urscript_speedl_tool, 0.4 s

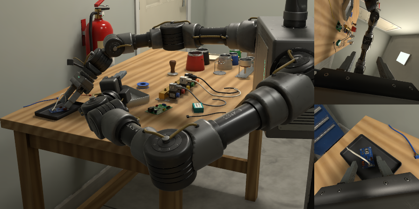R -354 600 1659, -63 71 -31, -43 1 90, 56. L -99 418 1303, 26 -6 96, -17 -99 -2, 60. Base. Camera 634, 0 35 94, 100 1 0

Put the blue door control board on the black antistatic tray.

speedl(in_tool([0.019, 0.000, -0.155, 0.00, 0.01, 0.00]), a=5) # right
rq_move(40) # right
speedl(in_tool([0.000, -0.001, -0.001, 0.00, 0.00, 0.00]), a=5) # left
rq_move(0) # left
set_base([0.000, 0.000, 0.000])
